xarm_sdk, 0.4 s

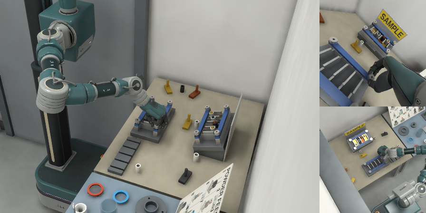R 522 -160 80, 1 1 -100, 98 21 1, 12, tips 14 33 124, 25 59 125, 6 62 125, -10 43 56, -22 41 51. Base. Camera 908 -1338 1170, -24 74 -63, 94 34 5
arm.set_servo_cartesian([522.1, -160.0, 79.7, 179.5, -0.3, 102.1])
arm.set_gripper_position(109)
arm.move_thumb(14.3, 33.5, 123.7)
arm.move_index(24.8, 59.1, 125.1)
arm.move_middle(6.4, 62.5, 125.3)
arm.move_ring(-10.3, 42.9, 55.8)
arm.move_little(-21.8, 41.4, 51.0)
base.move(0.0, 0.0, 0.0)

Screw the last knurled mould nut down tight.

arm.set_servo_cartesian([522.2, -164.5, 79.0, 179.8, 0.0, 76.8])
arm.set_gripper_position(1)
arm.move_thumb(21.5, 55.6, 115.5)
arm.move_index(21.1, 46.4, 119.9)
arm.move_middle(5.9, 50.7, 120.6)
arm.move_ring(-10.5, 43.2, 55.6)
arm.move_little(-21.3, 41.1, 51.3)
base.move(0.0, -0.1, -0.1)
